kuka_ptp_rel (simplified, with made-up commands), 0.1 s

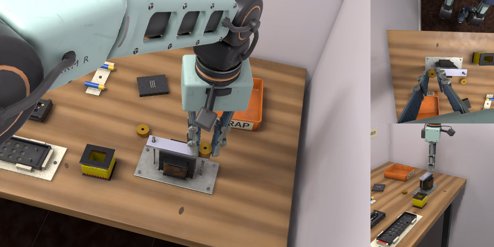R joints 24 33 8 87 -6 61 -42, 545 -174 103, -1 0 -100, -46 89 0, 23. Torso joints 266. Camera 117 -292 727, 57 21 -79, 41 -91 6

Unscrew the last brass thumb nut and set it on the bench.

PTP_REL {A1 1.65, A2 0.28, A3 2.48, A4 -0.09, A5 -1.65, A6 0.25, A7 -10.66}
GRIP(17.8)
